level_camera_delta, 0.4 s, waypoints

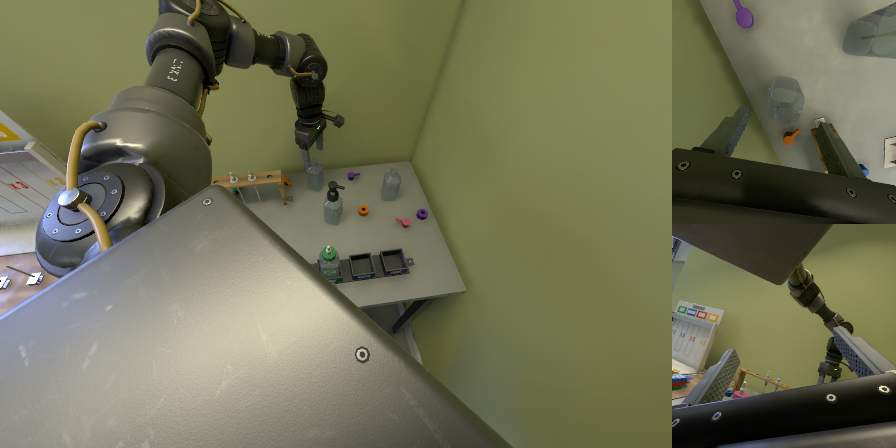R -54 444 123, -53 -50 68, 83 -47 29, 110. L -73 557 641, 0 100 0, -42 0 -91, 78. Base. Head 43 56. Camera 707, 0 83 55, 100 0 0

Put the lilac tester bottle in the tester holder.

L500566499500499500500 B500500500 E500500
